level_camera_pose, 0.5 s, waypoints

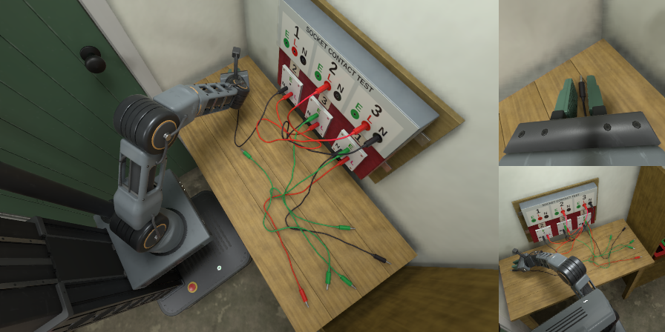R -105 718 643, -9 50 86, 99 0 11, 19. Base. Camera 1541, -7 93 36, 100 7 0
R474679411491550586599500511019 B500500500

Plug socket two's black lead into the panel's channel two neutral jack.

R472688414491550586599500510022
